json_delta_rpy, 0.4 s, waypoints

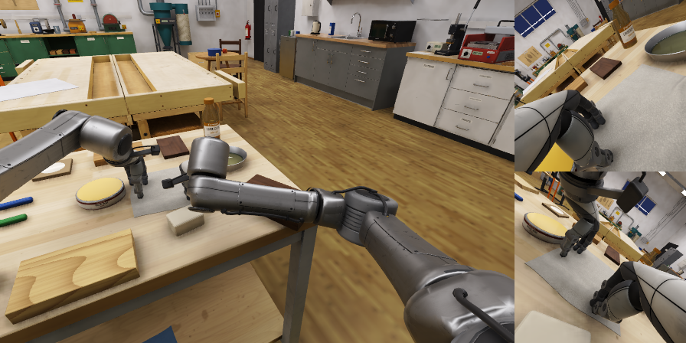R 726 -152 17, 18 0 -98, 98 -1 18, 0, tips 18 48 134, 26 55 136, 7 52 136, -11 52 132. L 836 -32 17, 2 0 -100, -99 16 -2, 45, tips 13 -19 134, 24 -81 136, 6 -81 135, -11 -82 131. Camera 135 -42 449, 76 -39 -52, -46 -89 0

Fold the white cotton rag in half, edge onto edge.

{"right": {"position": {"x": -0.8, "y": -0.6, "z": 0.9}, "rotation": {"roll": 0.0, "pitch": 0.1, "yaw": -0.4}, "thumb": {"thumb_x": 0.0, "thumb_y": 4.2, "thumb_z": -1.9}, "index": {"index_x": -2.0, "index_y": -2.9, "index_z": -1.0}, "middle": {"middle_x": 0.0, "middle_y": 3.0, "middle_z": -1.0}, "ring": {"ring_x": 0.0, "ring_y": 7.0, "ring_z": 1.0}}, "left": {"position": {"x": 0.0, "y": -0.3, "z": -4.6}, "rotation": {"roll": -0.3, "pitch": -0.2, "yaw": 0.1}, "grip": 0.46, "thumb": {"thumb_x": 0.0, "thumb_y": 2.0, "thumb_z": 0.1}, "index": {"index_x": 0.7, "index_y": -0.6, "index_z": 0.0}, "middle": {"middle_x": 0.0, "middle_y": -0.1, "middle_z": 0.0}, "ring": {"ring_x": 0.0, "ring_y": -0.1, "ring_z": 0.0}}}
